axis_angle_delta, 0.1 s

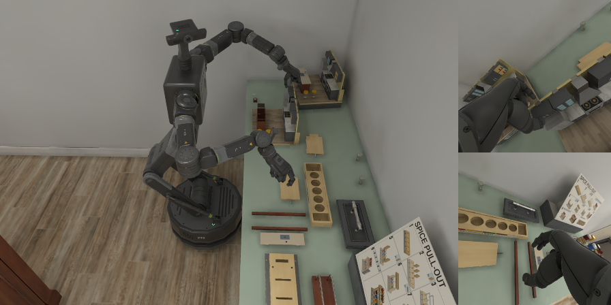R 445 -460 1010, -1 1 -100, 85 -52 -1, 62, tips 15 9 124, 24 85 125, 6 87 125, -10 40 66, -21 39 59. L 554 261 1010, -2 0 -100, -100 4 2, 30, tips 15 -16 125, 14 -77 126, 7 -44 67, -10 -42 58, -22 -41 53. Base. Camera 305 -1453 2124, -6 72 -69, 100 5 -3

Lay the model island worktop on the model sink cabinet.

right position: 0.3 -4.9 -3.6; rotation: -0.02 -0.02 -1.00 16.0; gripper: 6.3; thumb: 0.0 -0.1 0.0; index: 0.0 0.1 0.0; middle: 0.0 -0.2 0.0; ring: 0.0 0.0 0.0; little: 0.0 0.0 -0.1
left position: -1.5 2.7 3.0; rotation: -0.24 -0.28 -0.93 1.1; gripper: 2.5; thumb: 0.0 -0.5 0.0; index: 0.0 0.4 0.0; middle: 0.0 0.0 0.8; ring: 0.0 0.2 0.8; little: 0.1 0.2 0.7
base: 0.0 0.0 0.0
